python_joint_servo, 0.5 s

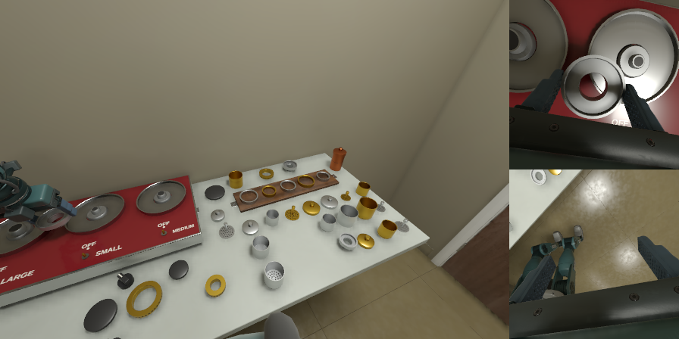R joints 131 77 -101 106 -72 115 -148, 358 -401 384, 0 0 -100, 0 -100 0, 110. L joints 80 90 -94 88 -97 57 24, 422 601 132, 31 13 -94, 40 -92 1, 79. Torso joints 479. Base. Camera 115 9 571, 79 8 -60, 11 -99 0
right.servo_j([2.288, 1.346, -1.764, 1.849, -1.262, 2.008, -2.583])
right.gripper.move(0.110)
left.servo_j([1.404, 1.578, -1.648, 1.529, -1.698, 1.003, 0.420])
left.gripper.move(0.079)
torso.move(0.479)
base.move(0.000, 0.000, 0.000)

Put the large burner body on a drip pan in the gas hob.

right.servo_j([2.291, 1.346, -1.767, 1.847, -1.262, 2.009, -2.585])
left.servo_j([1.402, 1.480, -1.702, 0.999, -1.413, 0.962, -0.034])
left.gripper.move(0.068)
